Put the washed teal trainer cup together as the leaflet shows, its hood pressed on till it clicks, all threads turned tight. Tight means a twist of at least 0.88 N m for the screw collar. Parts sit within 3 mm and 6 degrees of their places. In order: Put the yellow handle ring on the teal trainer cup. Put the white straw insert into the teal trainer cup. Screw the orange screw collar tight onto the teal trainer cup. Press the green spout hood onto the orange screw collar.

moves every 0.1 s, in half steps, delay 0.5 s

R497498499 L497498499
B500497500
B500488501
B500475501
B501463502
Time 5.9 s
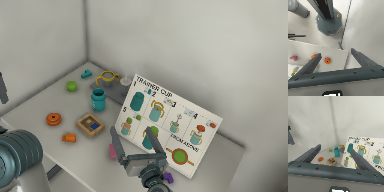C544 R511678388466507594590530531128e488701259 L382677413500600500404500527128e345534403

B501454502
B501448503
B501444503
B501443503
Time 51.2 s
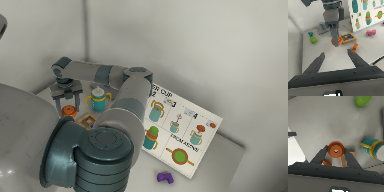C544 R442734451500600500588500547070e514646412 L415724435567557548558500419098e339710328

R571414555500532500500e533446502 L614500579509498491500
R581436561500532500500e530452502 L616500580508498489500
R586460567500532500500e524470498 L616498580508498489500
R584490566502532499500 L614500577508500489500
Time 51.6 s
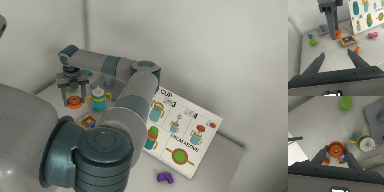C544 R450719458500600500595500532070e522637413 L424724442569554549558500419098e347713333

R574516557502532499500 L608506573507500492500
R553534539502526499500 L594518565506500494500e570498562
R529540520502518499500 L580530555
R510530506502510499500 L569540547
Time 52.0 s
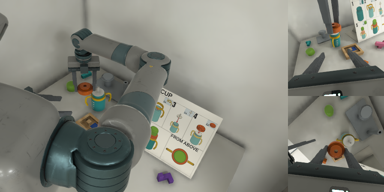C544 R461708467500600500599500517070e526631413 L441725454571548551559500419098e360716342

R502514499 L562544544
L554540537
L546534530
L538530525
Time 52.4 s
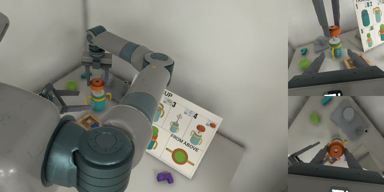C544 R473711476499600500600501500070e528631412 L459727466573543553558500419098e375717353

L533526523
L529522520
L526520518
L517512511
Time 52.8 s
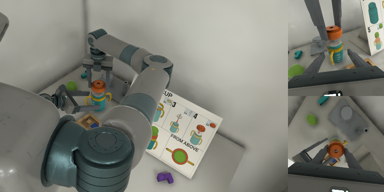C544 R473714477500600501600500497070e528633412 L469734473574542553558500419098e383716360

hold
L503500501
hold
hold
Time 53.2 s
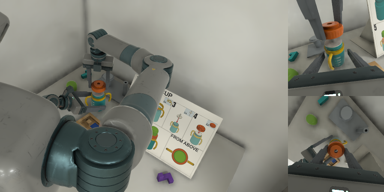C544 R473714477500600501600500497070e528633412 L476739478574542553559500419098e389715365

hold
hold
hold
hold
hold
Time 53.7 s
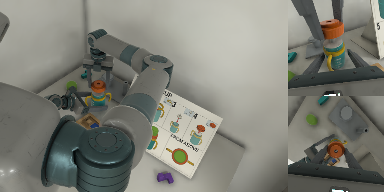C544 R473714477500600501600500497070e528633412 L477740479573542553559500419098e390714366

R498504496
R497512495501500497500
R497524495
R498530496 L497498499
R500526500493500499500
R501520502488502499500
R498512501487502500500
R497510499488500499500
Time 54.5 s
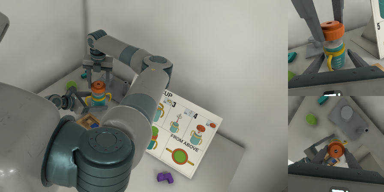C544 R473716476501600501600499497070e527634412 L477740479573542553559500419098e390714366

R499506494
R500504491 L501496497
R501504490503500501500
R501504493507500501500
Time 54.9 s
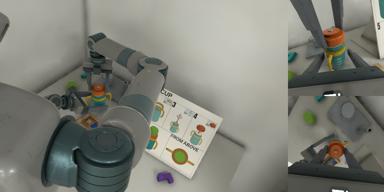C544 R473720477501600495600499496070e523636413 L477740479573542553559500419098e389714366

R501504497512500501500
R500504500513500500500
R500504500511500499500
R499504498507500501500 L499498498500500500460
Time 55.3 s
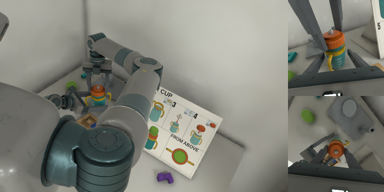C544 R473721476501600492600499497070e520637413 L476740479573542553559500419098e389714366

R499504498 L499498498500500500460
R499504498 L499498498500500500460
L498498496500500500460
L498498496500500500490
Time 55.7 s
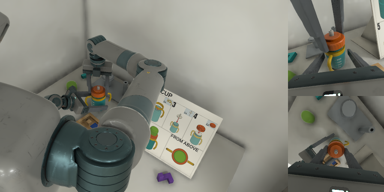C544 R473722476501600499600499497070e524638412 L477740479573542553559500419098e390714366

L498498496500500500490
L499498498500500500490
hold
hold
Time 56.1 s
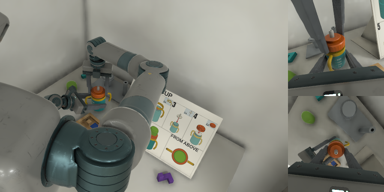C544 R473723476501600500600499497070e525638411 L477740479573542553559500419070e390714366

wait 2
R501502497502546499500e493500504
R501502497502592499500
R501502497502628499500
R501502497502640499500
R502502499502644499500
R501502497502646499500e492516498
R501502497502646499500
